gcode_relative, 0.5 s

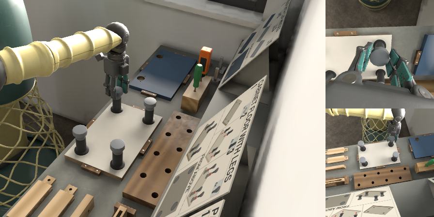R 547 202 114, 1 0 -100, 6 100 0, 46. Camera 1275 -552 894, -43 64 -63, 79 61 9

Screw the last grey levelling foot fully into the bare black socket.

G91 G1 X0.0 Y0.5 Z-2.5 A0.1 B-0.4 C-45.0 S36.1
